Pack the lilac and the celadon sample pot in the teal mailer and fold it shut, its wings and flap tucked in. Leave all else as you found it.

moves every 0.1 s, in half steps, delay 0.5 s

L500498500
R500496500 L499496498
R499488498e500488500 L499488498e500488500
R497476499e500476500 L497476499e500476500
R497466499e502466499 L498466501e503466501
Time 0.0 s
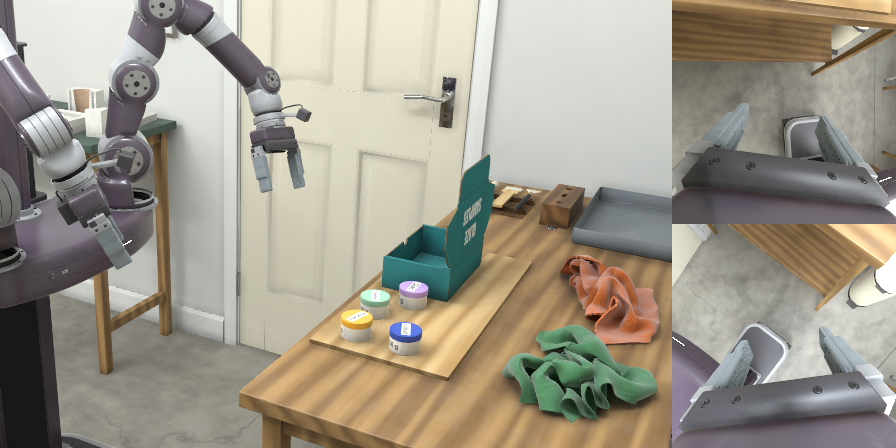C520 R419627559540590516536501407094e348532577 L482628660523590464436486424094e416533664

R500460500e500460500 L500458500e500460500
R500452500e496460502 L499450498e496458497
R499448498e493458504 L499448498e495458498
R499454498e496460502 L500456500e497460499
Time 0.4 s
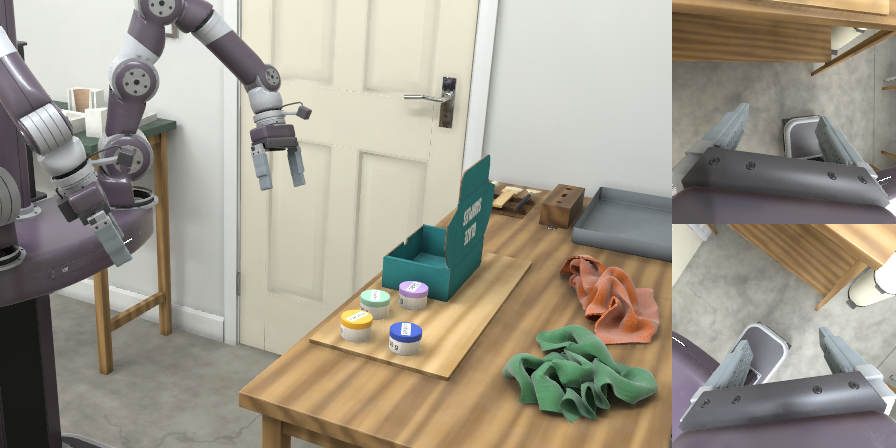C520 R419625559540590516536501407094e348531577 L482626660523590464436486424094e416532664

R498460501e500462500 L500460500e500460500
R498460501e500460500 L497460499e500460500
R500458500e500460500 L497458499e500460500
R499460498e502460499 L500460500e500460500
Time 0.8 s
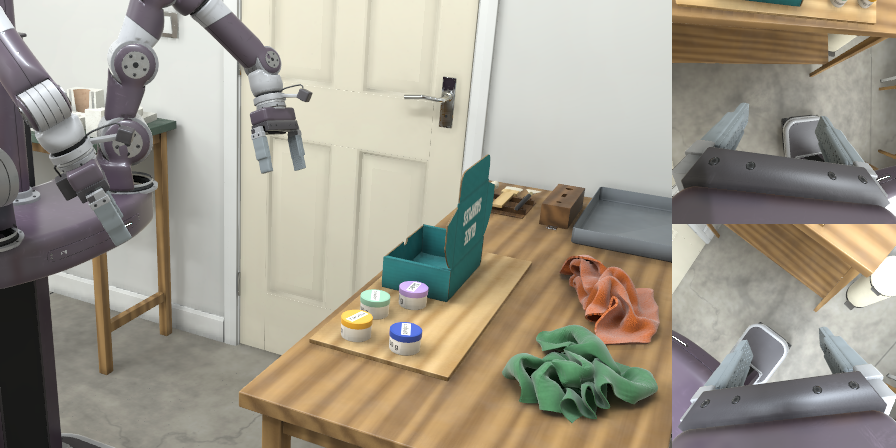C520 R419615559540590516536501407094e348523577 L482616660523590464436486424094e416523663

R499464498e502460499 L500464500e503462501
R500462500e500460500 L500460500e500460500
R500458500e498460501 L499458498e500460500
R497458499e498460501 L499458498e500460500
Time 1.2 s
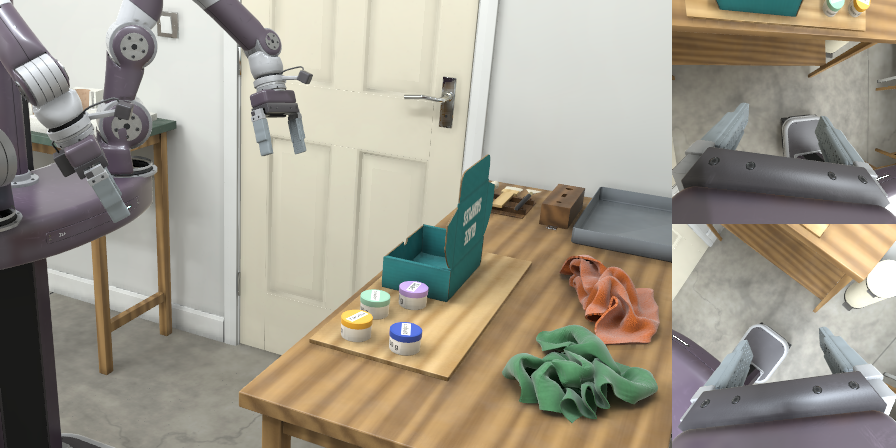C520 R419606559540590516535501407094e347514577 L482607660523590464436486424094e415514663

R497460499e500460500 L497458499e500460500
R500462500e502458499 L498460501e500460500
R500460500e502460499 L500460500e500460500
R499460498e500460500 L500460500e500460500
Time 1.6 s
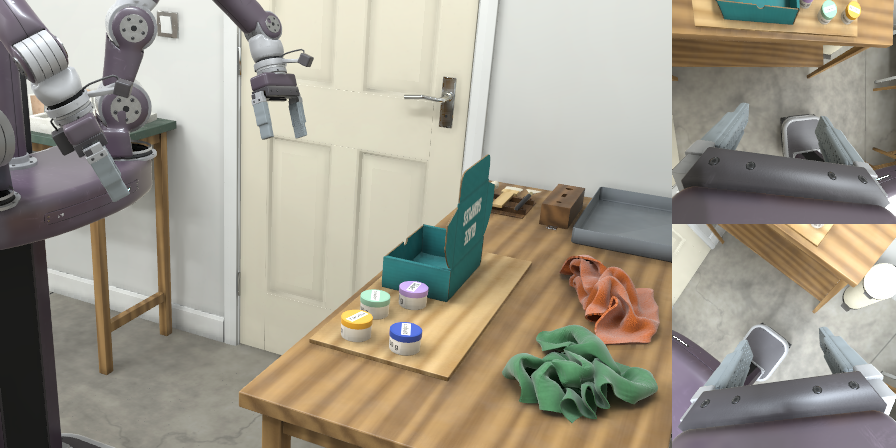C520 R419597559540590516536501407094e347505577 L482598661523590464436486424094e416506663

R499462498e502460499 L499462498e500460500
R498462501e500460500 L499460498e500460500
R498464501e504460498 L499464498e503460501
R499472498e509462496 L497474499e508464503
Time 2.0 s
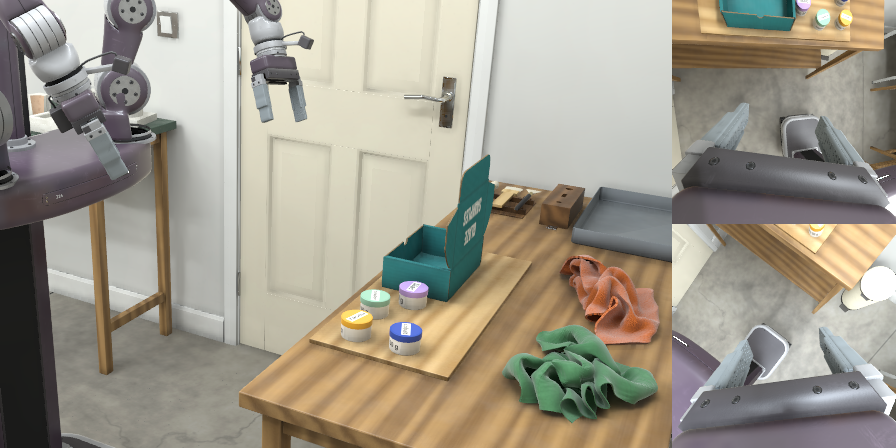C520 R419588559540590516536501407094e347496577 L482589661523590464436486424094e415497663

R499484498e507476496 L500484500e505478502
hold
hold
hold
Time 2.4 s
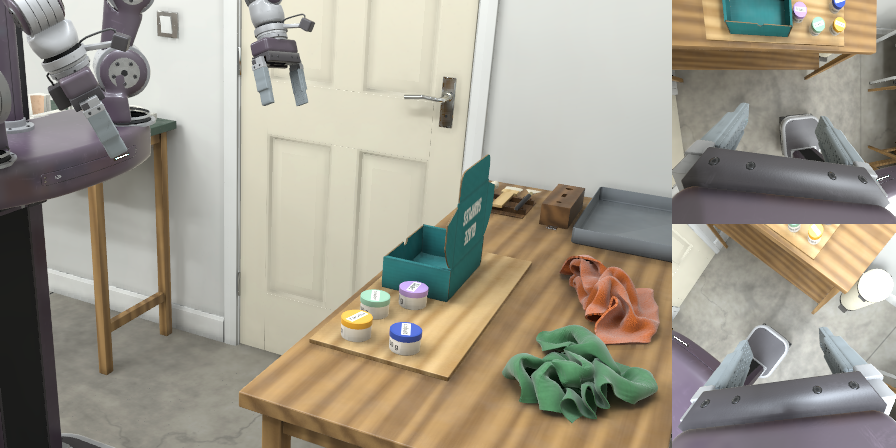C520 R419580559540590516536501407094e347487577 L482581660523590464436486424094e416488663

hold
hold
B501501500
B505505500
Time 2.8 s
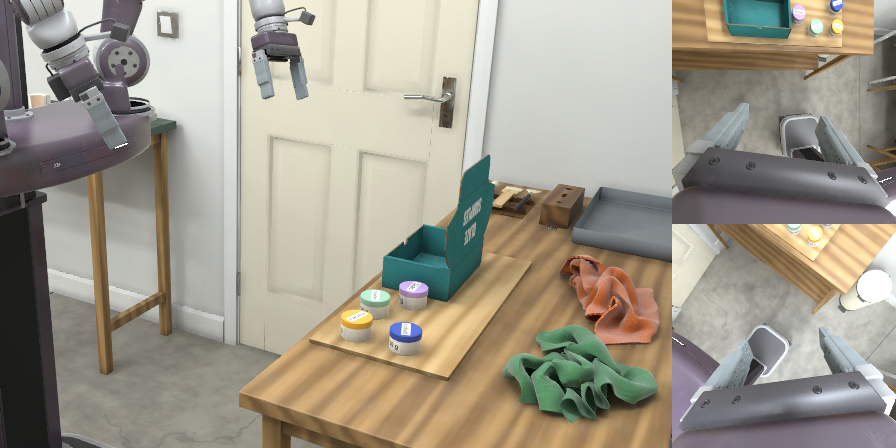C520 R419577559540590516536501407094e349481577 L482578660523590464436486424094e417483664

B511511500
B517517499
B523523499
B528528499
B534533499
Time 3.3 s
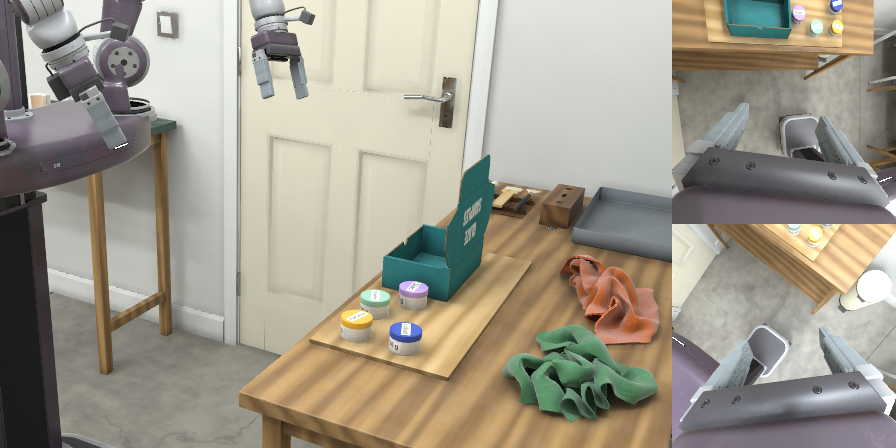C520 R419577559540590516536501407094e349482577 L482578661523590464436486424094e417483664

B538538498
R504500500 B541542498
B544544499
B546546499
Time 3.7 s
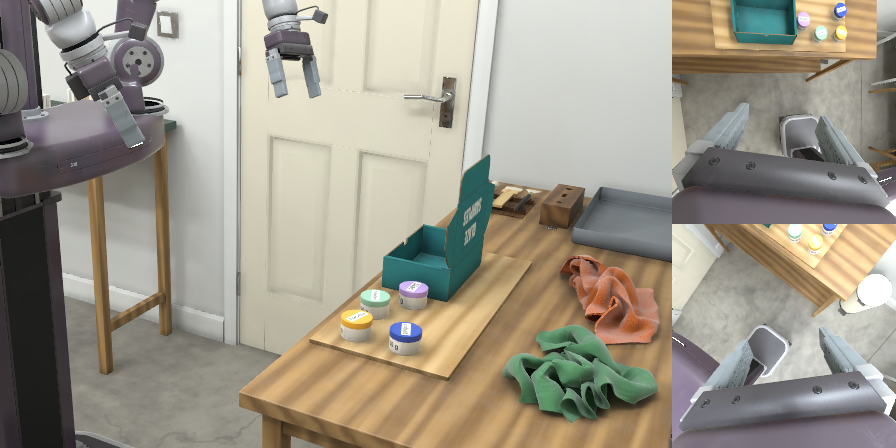C520 R427577562540590516535501406094e358482580 L491578663524590464436487424094e426483667

L502500499 B547547498
B548548498
B548547498
B547546498
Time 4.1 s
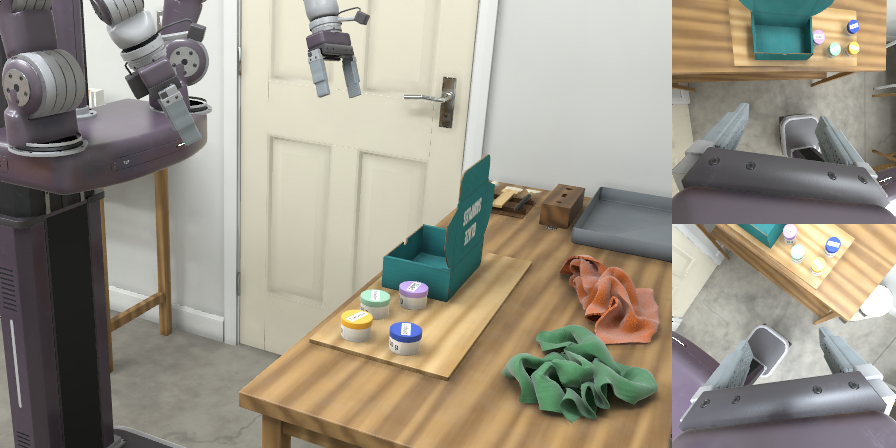C520 R450577570540590516535501406094e380482588 L513578671523590464436487425094e448483674

B545545498
B541542499
B538538499
B534534499
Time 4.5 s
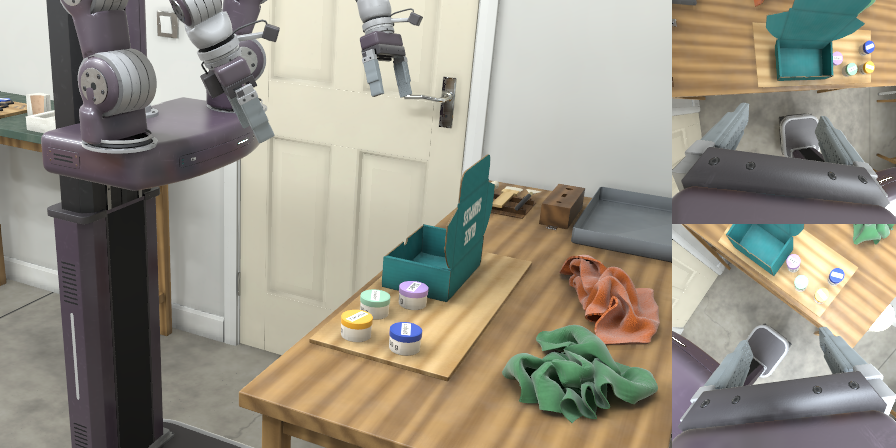C520 R478577580540590515534501406094e408482598 L542578680523590464435486425094e477483684

B529529499
B524524499
B518517499
B512511499
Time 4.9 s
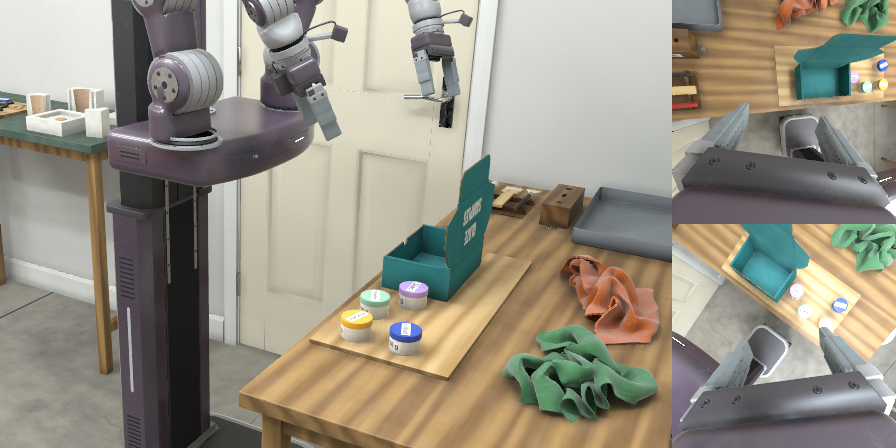C520 R505577588540591515534501406094e434482607 L570578688523590464435486425094e504483693

B505506500
hold
hold
hold
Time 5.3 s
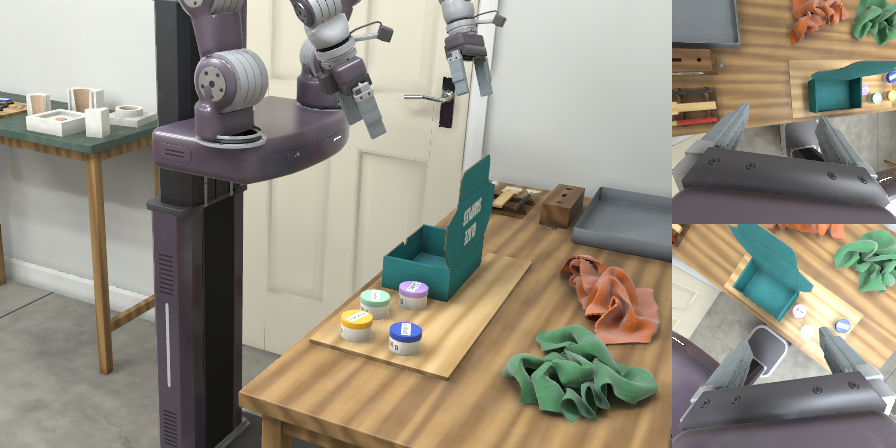C520 R523577594540590515534501406094e452482613 L588578694522590463435486426094e522483698

hold
hold
hold
hold
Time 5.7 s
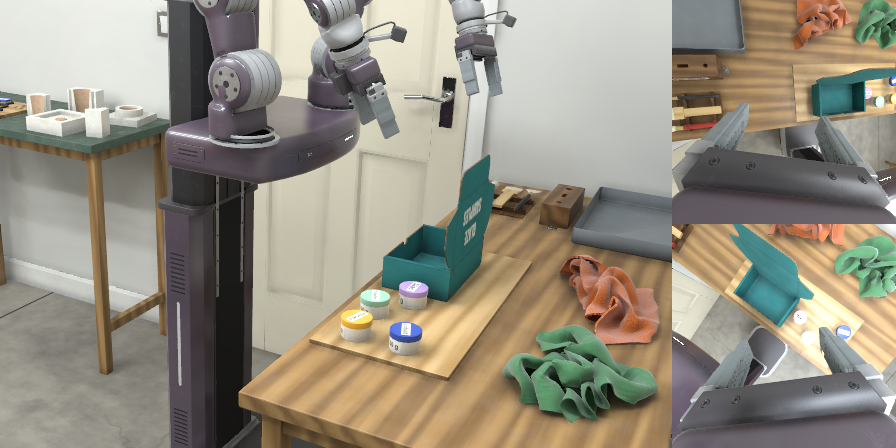C520 R526577595540590515534501406094e456482614 L592578695522590463435486426094e526483700

hold
R497514495501496497500
R498532487503490496500
R497554477505482493500
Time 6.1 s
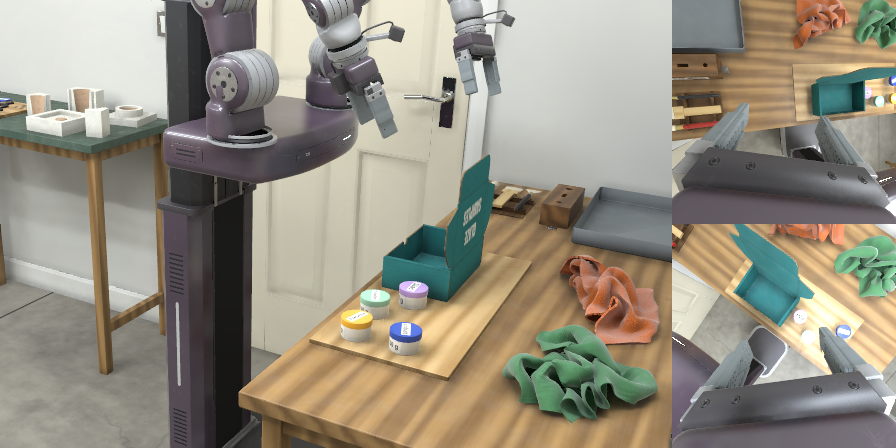C520 R526577595540590515534501406094e456482614 L591578695523590463435486426094e526483700

R497574468506478490493
R495588464507476487500
R493592463507474487500
R493592463505476488500
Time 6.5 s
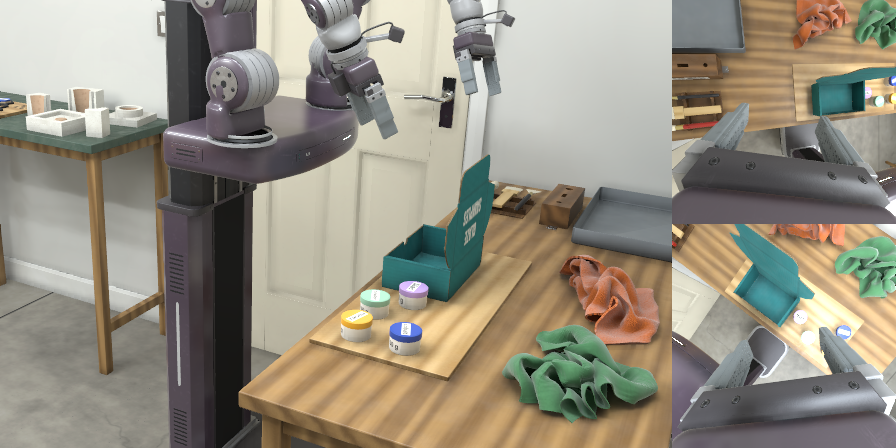C520 R526578595540590516535501406094e457482614 L591578695523590463435486426094e526483700

R493592463504478491495
R491592464504478491500
R491592464504478491500
R491590464504480491500
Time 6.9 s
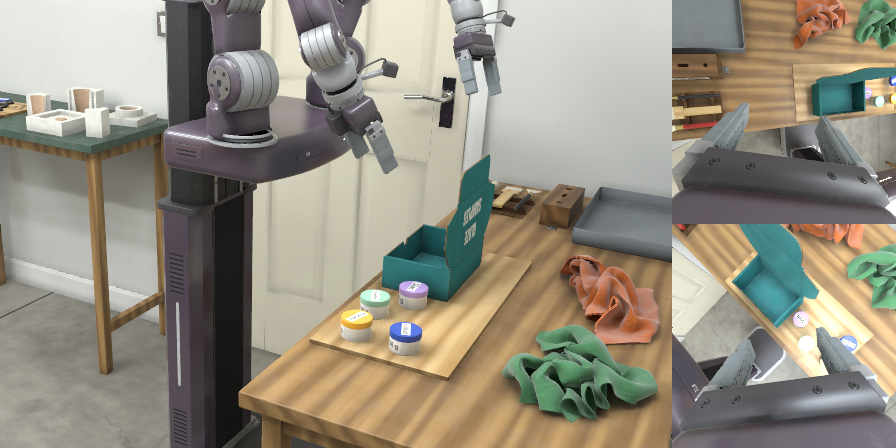C520 R525594589543586528550503413087e474485599 L591578695523590463435486426094e526483700

R491592464503482492494
R494590465503482492500
R493582468504484494500
R495560476501490497500
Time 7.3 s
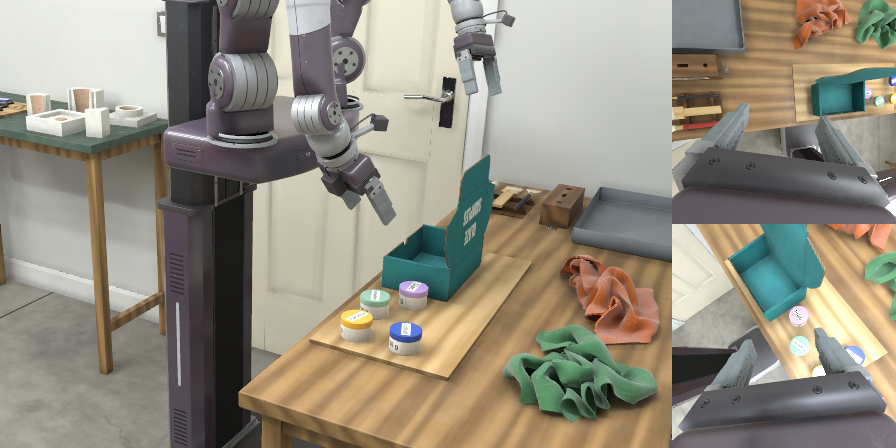C520 R524614582543581540565503424082e487501575 L591578695523590463435486426094e526483700

R495540485499494498500
R496518493
hold
hold
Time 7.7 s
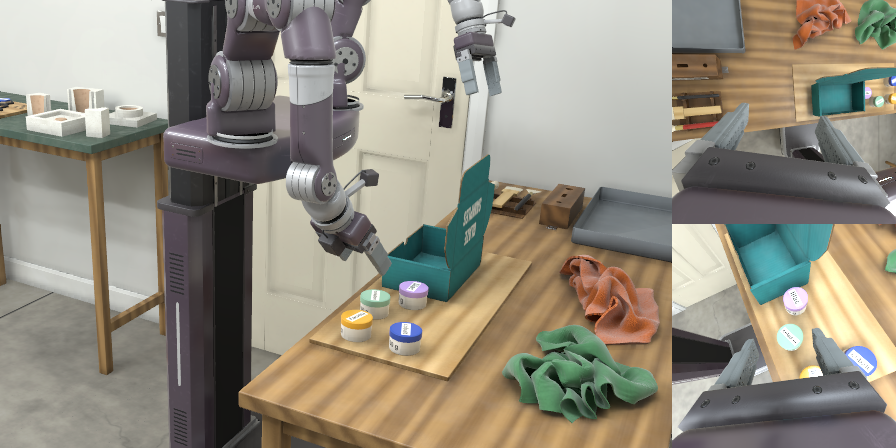C520 R523635574542576550576501435076e492523556 L591578695523590463435486426094e526483700

hold
R498500501
R500502504
R505506511
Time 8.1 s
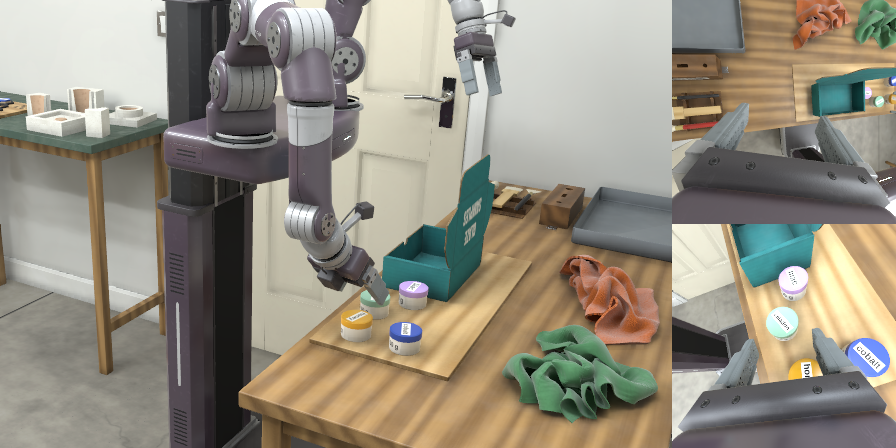C520 R522645570540574554580500440076e493534550 L591578695523590464435486426094e526483700

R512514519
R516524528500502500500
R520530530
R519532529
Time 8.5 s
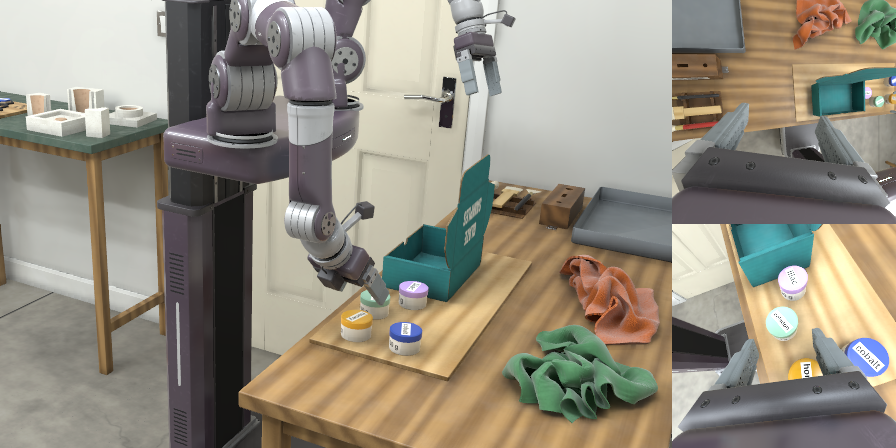C520 R522645570540574553580500440076e493533551 L591578695523590464435486426094e526483700

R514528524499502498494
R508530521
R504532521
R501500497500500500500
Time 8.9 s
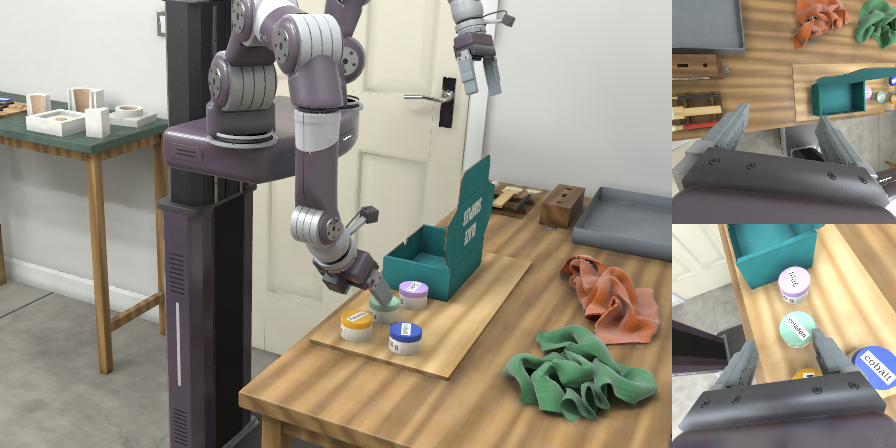C520 R525648574540574553579501439076e496537552 L591578695523590464435486426094e526483700

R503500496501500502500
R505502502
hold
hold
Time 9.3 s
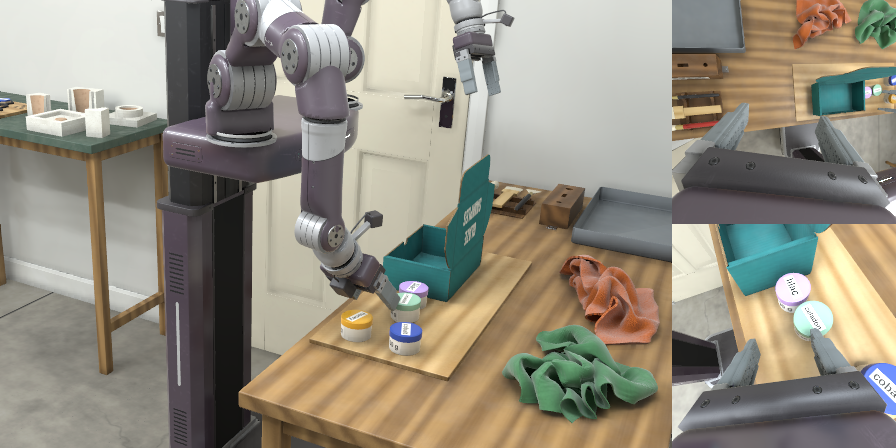C520 R529651578545573551578495438071e498540554 L591578695523590463435486426094e526483700

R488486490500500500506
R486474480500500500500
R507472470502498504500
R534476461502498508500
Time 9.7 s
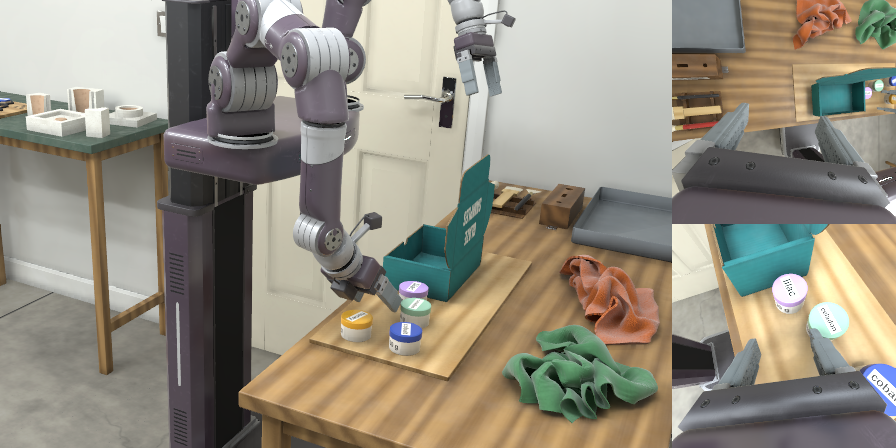C520 R530652577547572551578493437070e498541554 L592578695523590464435486426094e526483700

R556492465502498508500
R568508479503498505500
R558524500502500504500
R539536516501500502494
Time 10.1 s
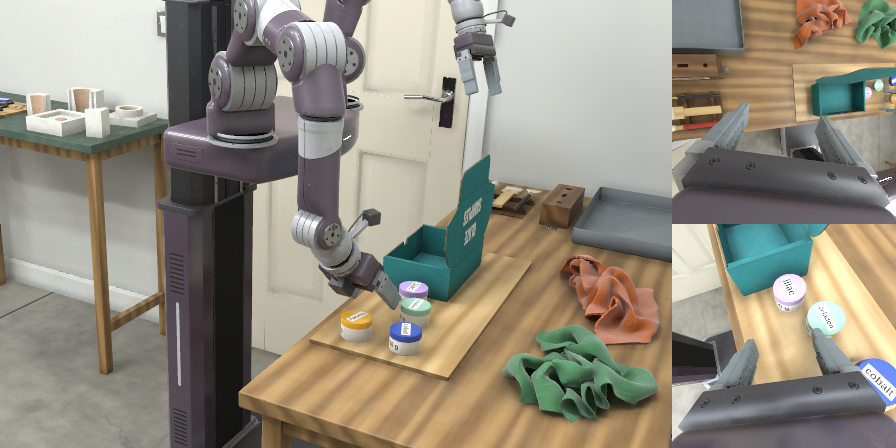C520 R528649575547573551578494437076e496538553 L591578695523590464435486426094e526483700

R524534521
R515526521
R506514513
R500504504
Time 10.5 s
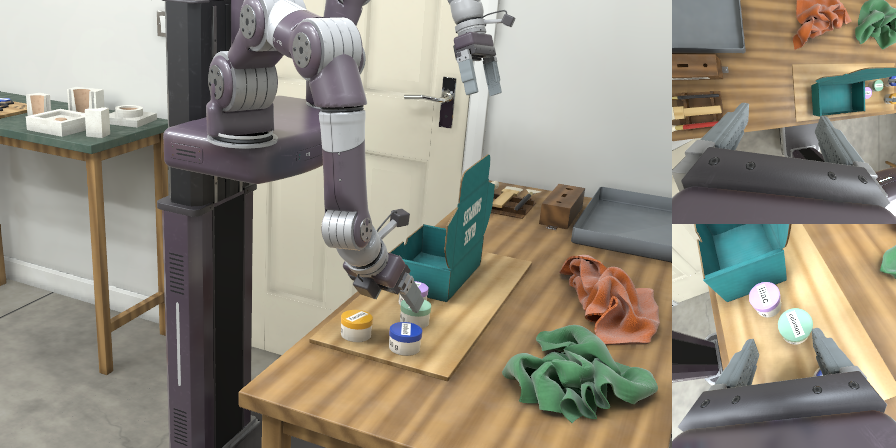C520 R539647568541574553579500439076e503538553 L591578695523590464435486426094e526483700

R498500501
hold
hold
hold
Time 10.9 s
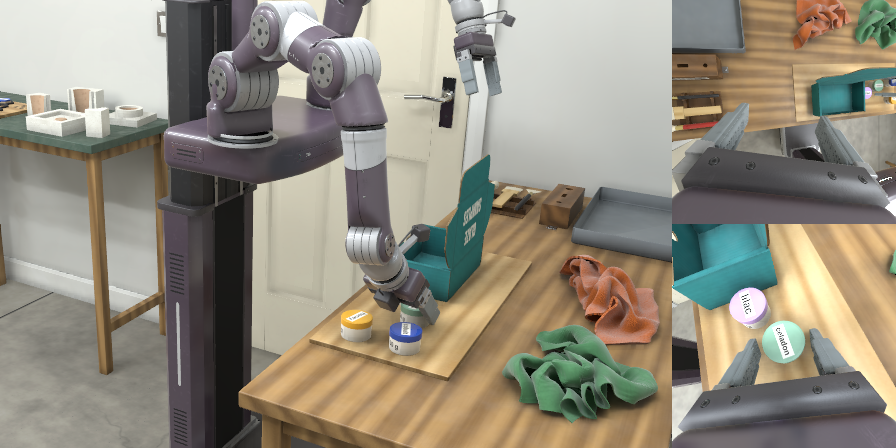C520 R546655572540574553579501439070e510545555 L591578695523590464435486426094e526483700

hold
hold
R496498502
R496496502
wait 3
R498500501500500500478
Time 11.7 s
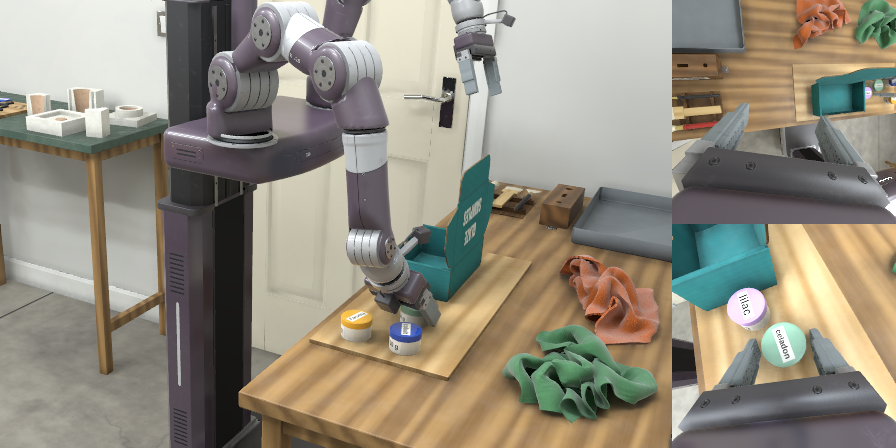C520 R546655572541574553579500439070e510545556 L591578695523590464435486426094e526483700

hold
R498498501
hold
R500490500500500500493
R498476501500500500504
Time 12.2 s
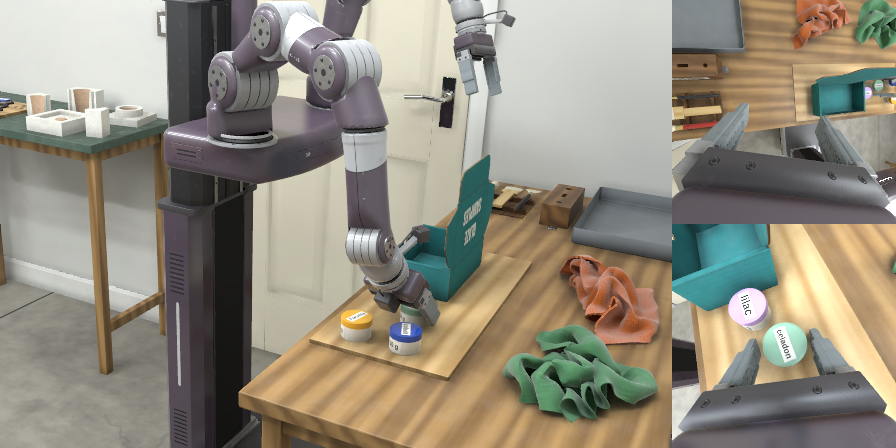C520 R546655572541574553579500439070e510545556 L591578695523590464435486426094e526483700

R496458506
R497438517
R494430537500494500500
R484436562500488500500
R488450582502488499500
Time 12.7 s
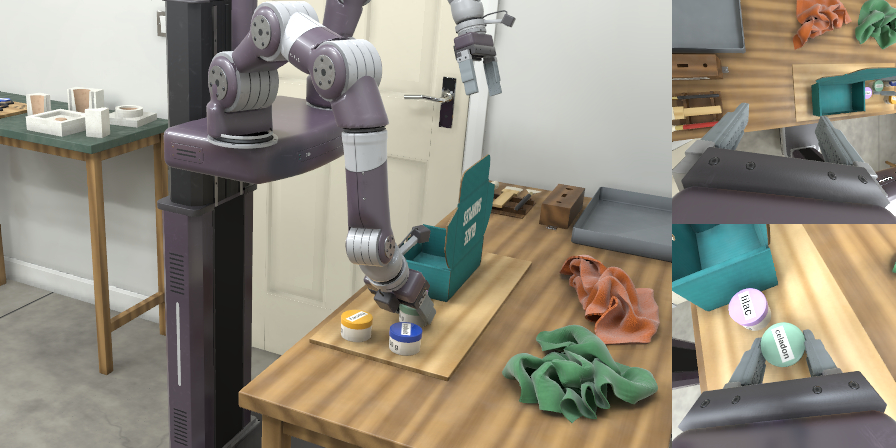C520 R546654572541574553579501439053e510545556 L591578695523590464435486426094e526483700

R504466592502488499500
R517478597502488499500
R525486595502490499500
R529490593502490499500
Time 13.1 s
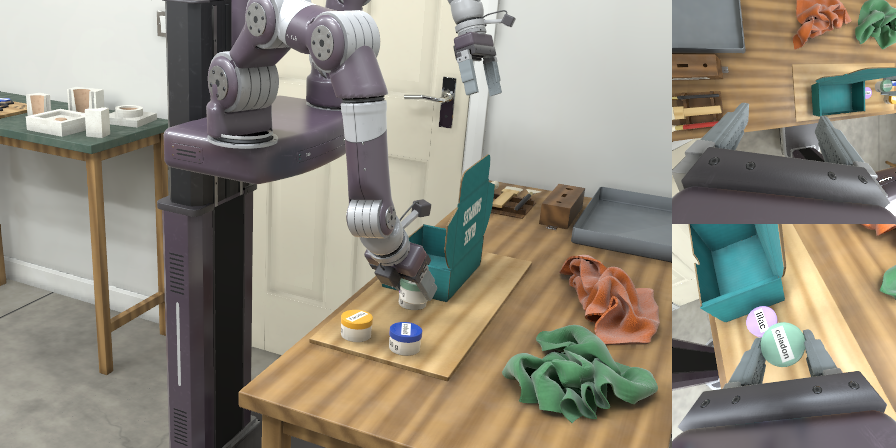C520 R545643576540575553580500440053e508533560 L591578695523590464435486426094e526483700

R530494590502492499500
R525496577502494499500
R518498554502496499500
R509498527
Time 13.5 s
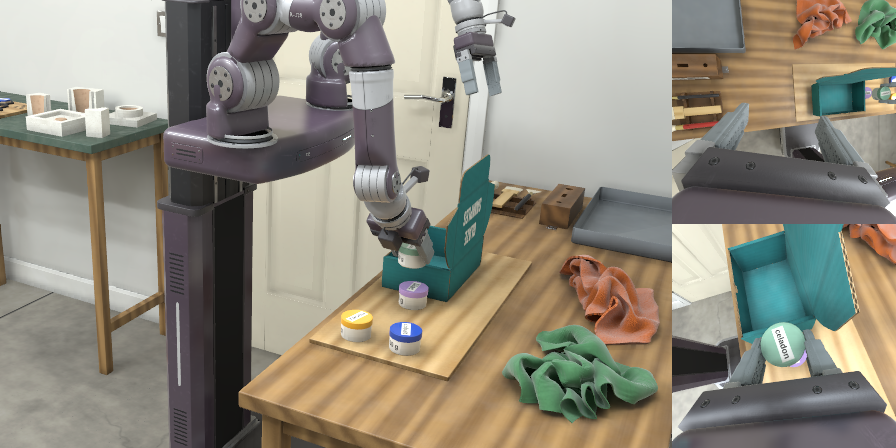C520 R546635595535575556585500447053e512524573 L591578695523590464435486426094e526483700

R503498510
hold
hold
hold
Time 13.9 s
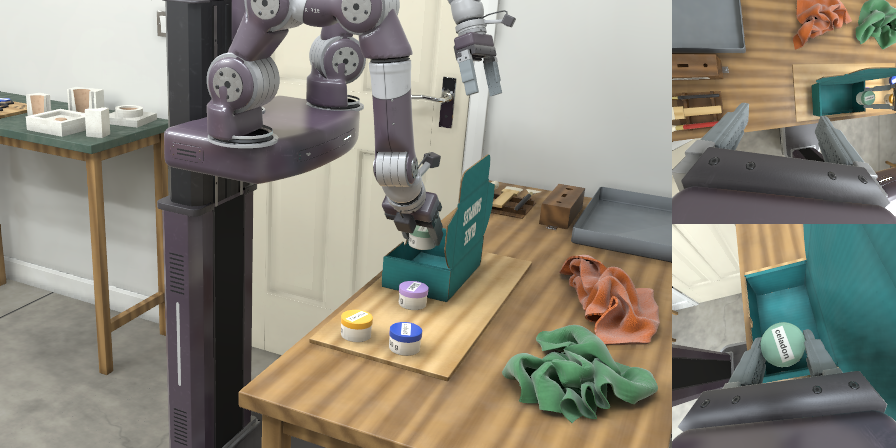C520 R552634614531575558588501452053e518523586 L591578695523590464435486426094e526483700

R505498511499498498500
R514496524
R523494542
R531496556502498499500
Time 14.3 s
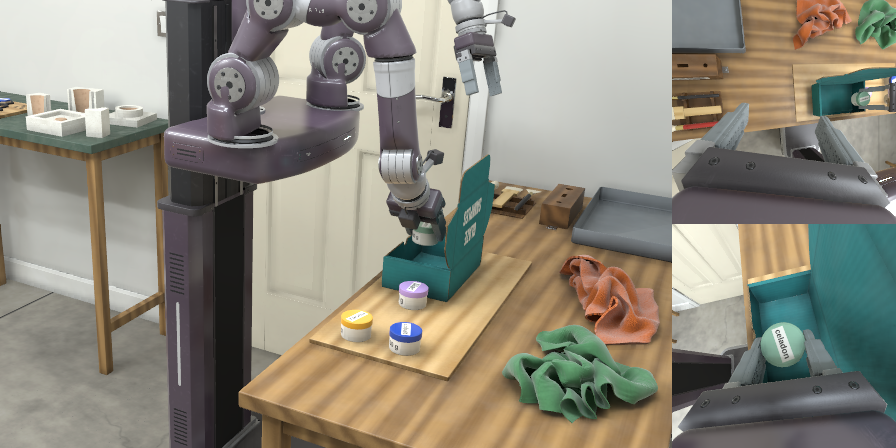C520 R554633618531574559588501453053e519523589 L591578695523590464435486426094e526483700

R531508558
R527526549
R517544529
R506556513
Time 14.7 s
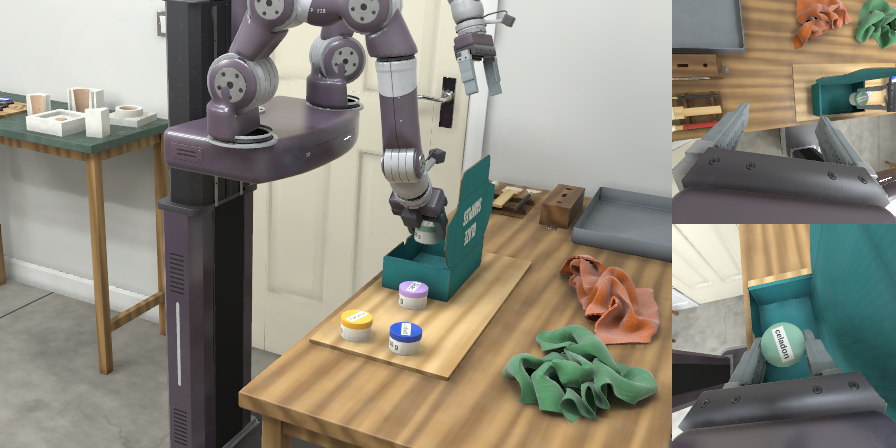C520 R556633620531575559589500453053e520523591 L591578695523590464435486426094e526483700

R501558502
R496554497
R496540497
R497524499
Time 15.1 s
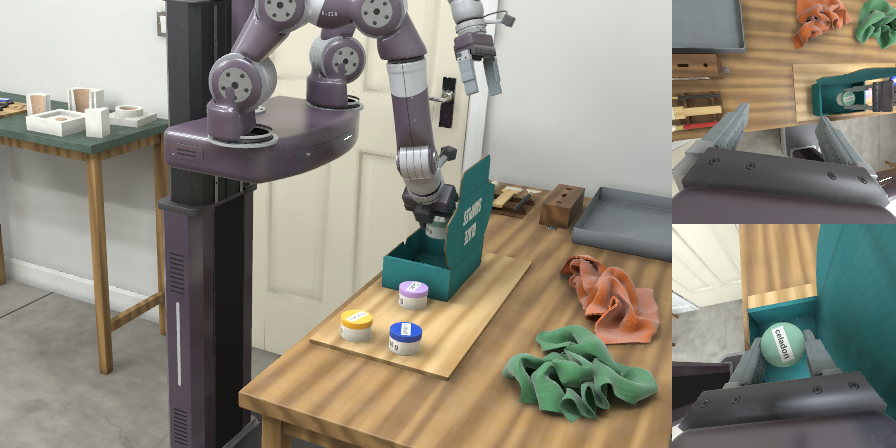C520 R563636632530574559589500454053e524527600 L591578695523590464435486426094e526483700

R497510499
R497502499500500500515
hold
hold
